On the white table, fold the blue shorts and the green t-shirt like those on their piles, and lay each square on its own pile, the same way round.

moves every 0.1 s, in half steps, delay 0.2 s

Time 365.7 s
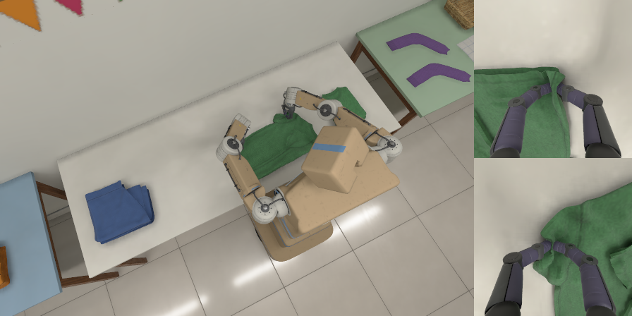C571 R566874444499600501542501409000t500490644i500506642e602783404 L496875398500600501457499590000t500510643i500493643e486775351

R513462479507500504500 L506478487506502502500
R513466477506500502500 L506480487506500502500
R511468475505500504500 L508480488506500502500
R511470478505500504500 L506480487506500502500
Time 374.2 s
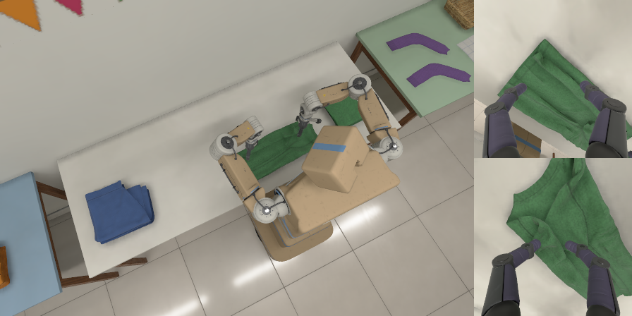C571 R580858414500600500475500403040t500472646i500528646e628764418 L511857384500600500529500596089t500553646i500447647e482759348

R495500509500528500500 L507500514502532501500
R495502509500528500500 L505500515502532501500
R495502509500530500500 L505502515501532498500
R495500509500530500500e489498498 L505502515501532498500
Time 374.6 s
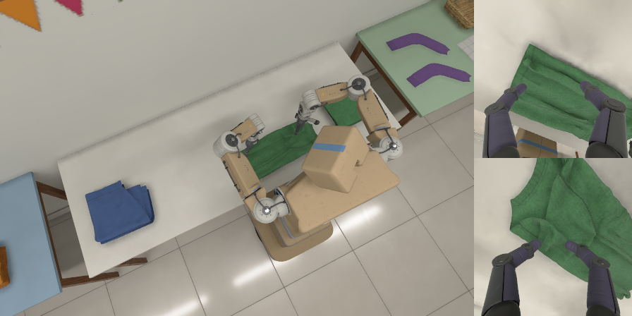C571 R579858416500600500454500411040t500472646i500528646e627765418 L513858388500600500551501586089t500553646i500447647e486759350

R493500508500530500500e487494497 L507502514500532500500
R495502509501530498500e484496497 L507502514500530500500
R495502509500530500500 L507502514500530500500
R494498510502530501500 L505500515502532501500
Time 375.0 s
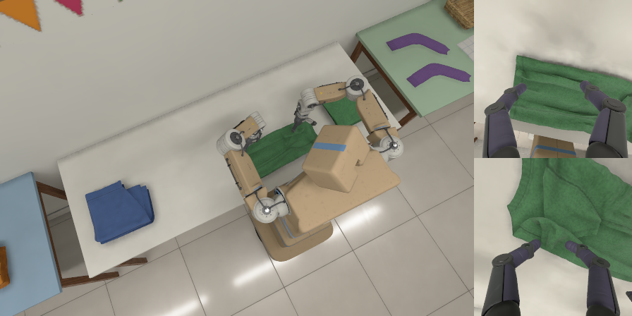C571 R577859419500600500435500424040t500472646i500528646e625765418 L514859392500600500570500571089t500553646i500447647e490758352

R495500509502530501500 L507502514500532500500
R496500507500528500500 L505502515500530500500
R496500505500522500500 L504500511501522498500
L502498504
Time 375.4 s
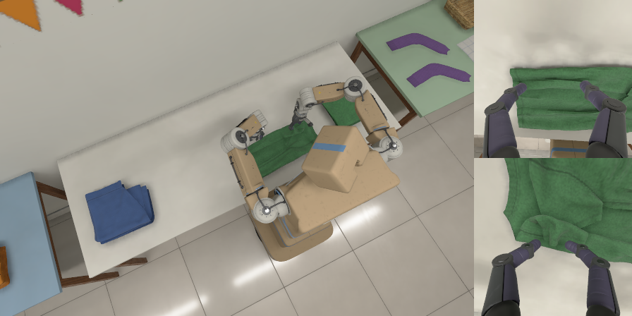C571 R576860421500600500420500440040t500472646i500528646e624767417 L515860395500600499585501552089t500553646i500447647e494759354

L501496498502502501500
hold
Rt500501500i500499500 L501498496500500500500
R500502500t500505500i500496500 L502504494
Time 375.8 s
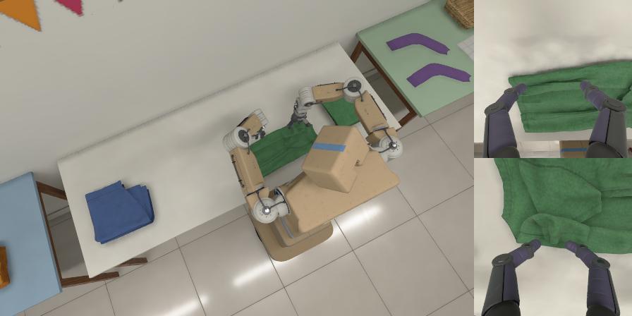C571 R575860422500600500414500449040t500472646i500528646e624767417 L515860397500600500590500543089t500553646i500447647e496759355

R500508500 L505512488
R500512500t500501500i500499500 L508516485
R498514499t500507498i500489497 L509516487
R498516499t500501500i500499500 L509518487
